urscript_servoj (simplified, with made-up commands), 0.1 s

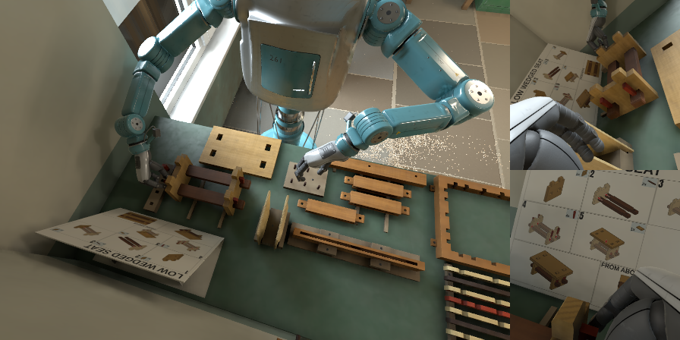R joints 56 49 -54 71 90 -43 13, 606 -288 95, -4 54 -84, 100 2 -3, 0, tips 15 36 124, 16 54 125, 6 45 64. L joints 65 61 -62 122 72 -55 0, 459 174 193, 14 -3 -99, -55 83 -10, 43, tips 15 -18 124, 21 -75 125, 4 -75 125. Torso joints 321. Base. Camera 798 152 860, -40 -19 -90, -34 94 -5
right: servoj([0.9790, 0.8545, -0.9451, 1.2309, 1.5670, -0.7566, 0.2340])
right: rq_move(255)
right: set_thumb([0.015, 0.036, 0.124])
right: set_index([0.016, 0.054, 0.125])
right: set_middle([0.006, 0.045, 0.064])
left: servoj([1.1432, 1.0597, -1.0807, 2.1328, 1.2566, -0.9653, 0.0008])
left: rq_move(142)
left: set_thumb([0.015, -0.018, 0.124])
left: set_index([0.021, -0.075, 0.125])
left: set_middle([0.004, -0.075, 0.125])
set_torso([0.321])
set_base([0.000, 0.000, 0.0000])

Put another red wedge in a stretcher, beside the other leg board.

right: servoj([0.9871, 0.8535, -0.9916, 1.2131, 1.6023, -0.7254, 0.2119])
right: set_thumb([0.018, 0.060, 0.114])
right: set_index([0.021, 0.031, 0.113])
right: set_middle([0.006, 0.045, 0.063])
left: servoj([1.1474, 1.0585, -1.0788, 2.1321, 1.2601, -0.9693, 0.0009])
set_torso([0.320])
set_base([0.000, 0.000, 0.0005])
